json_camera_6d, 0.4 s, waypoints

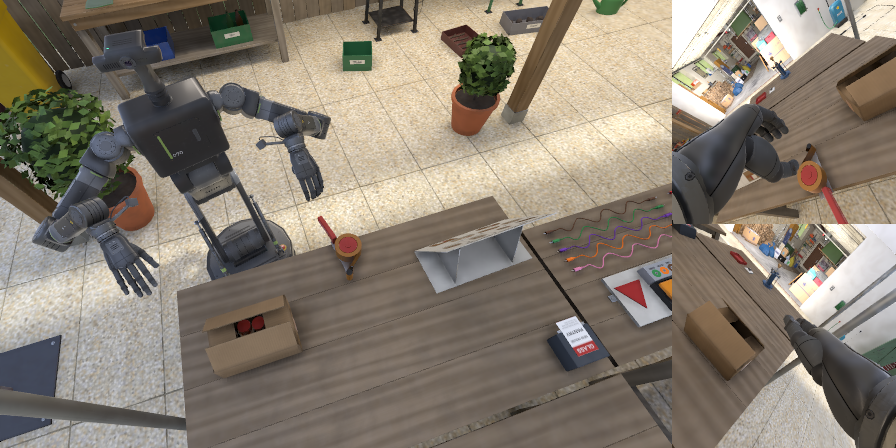R -559 141 1031, 21 67 71, 60 49 -64, 30, tips 55 104 74, 27 143 97, 4 153 102, -17 141 102, -40 124 84. L -98 -107 1160, 15 71 69, -37 -61 70, 45, tips 15 -17 124, 21 -77 126, 4 -77 125, -13 -78 121, -28 -80 109. Base. Camera 1281, -5 -54 -84
{"right": {"position": [-0.559, 0.141, 1.031], "rotation": [0.773, -0.557, 0.304, 0.600, 0.486, -0.636], "gripper": 0.030, "thumb": [0.055, 0.104, 0.074], "index": [0.027, 0.143, 0.097], "middle": [0.004, 0.153, 0.102], "ring": [-0.017, 0.141, 0.102], "little": [-0.040, 0.124, 0.084]}, "left": {"position": [-0.098, -0.107, 1.160], "rotation": [-0.918, 0.359, -0.170, -0.368, -0.609, 0.702], "gripper": 0.045, "thumb": [0.015, -0.017, 0.124], "index": [0.021, -0.077, 0.126], "middle": [0.004, -0.077, 0.125], "ring": [-0.013, -0.078, 0.121], "little": [-0.028, -0.080, 0.109]}, "base": [0.000, 0.000, 0.000]}

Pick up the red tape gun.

{"right": {"position": [-0.555, 0.143, 1.030], "rotation": [0.773, -0.556, 0.305, 0.601, 0.488, -0.633], "gripper": 0.030, "thumb": [0.055, 0.104, 0.074], "index": [0.027, 0.143, 0.097], "middle": [0.004, 0.153, 0.103], "ring": [-0.018, 0.145, 0.097], "little": [-0.041, 0.125, 0.084]}, "left": {"position": [-0.093, -0.105, 1.161], "rotation": [-0.918, 0.357, -0.173, -0.370, -0.613, 0.698], "gripper": 0.045, "thumb": [0.016, -0.017, 0.124], "index": [0.021, -0.077, 0.126], "middle": [0.004, -0.078, 0.125], "ring": [-0.013, -0.078, 0.122], "little": [-0.027, -0.080, 0.109]}, "base": [0.002, 0.001, -0.003]}
